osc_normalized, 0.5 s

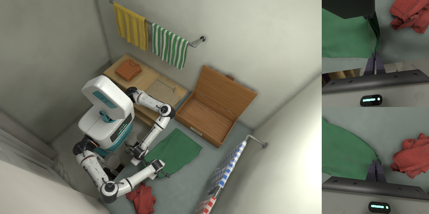R 456 -68 887, 0 2 -100, -11 -99 -2, 4. L 318 -54 889, 0 2 -100, -11 -99 -2, 7. Base. Camera 583 -324 2303, -24 45 -86, 84 54 5

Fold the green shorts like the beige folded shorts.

[0.000, 0.039, 0.111, -0.017, 0.002, 0.000, 0.98, 0.004, 0.036, 0.101, -0.017, 0.007, 0.000, 0.91, 0.000, 0.000, 0.000]
